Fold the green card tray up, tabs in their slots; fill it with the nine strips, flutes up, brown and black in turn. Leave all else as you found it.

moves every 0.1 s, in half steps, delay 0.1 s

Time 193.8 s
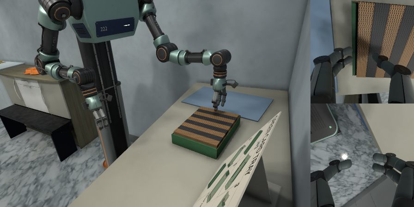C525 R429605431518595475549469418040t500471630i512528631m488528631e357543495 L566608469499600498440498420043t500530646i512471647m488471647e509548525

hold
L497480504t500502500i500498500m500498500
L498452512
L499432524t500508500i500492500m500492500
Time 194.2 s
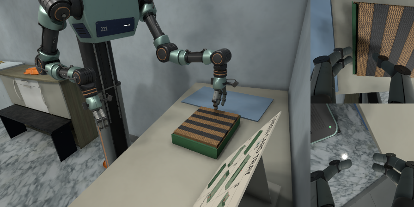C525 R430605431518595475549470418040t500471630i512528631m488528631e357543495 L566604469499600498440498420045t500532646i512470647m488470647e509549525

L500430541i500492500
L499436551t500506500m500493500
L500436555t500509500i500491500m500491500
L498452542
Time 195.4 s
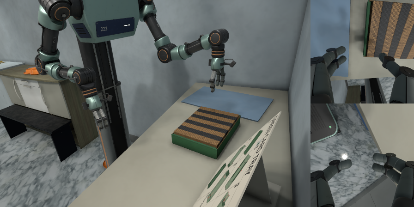C525 R430605431518595475549469418040t500471630i512528631m488528631e357543495 L566587481499600498440498420072t500545646i512456647m488456647e511551534

hold
hold
hold
hold
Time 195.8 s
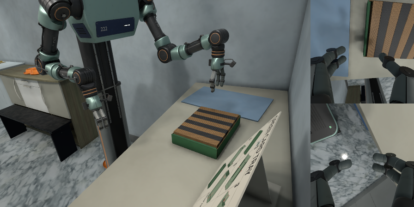C525 R430605431518595475549469418040t500471630i512528631m488528631e357543495 L566587481499600498440498420072t500545646i512456647m488456647e511551534

hold
hold
hold
hold
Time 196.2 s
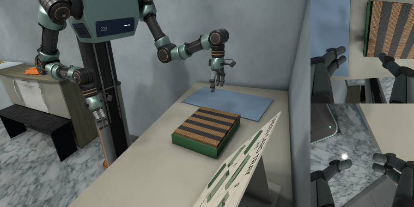C525 R430605431518595475549469418040t500471630i512528631m488528631e357543495 L566587481499600498440498420072t500545646i512456647m488456647e511551534

done
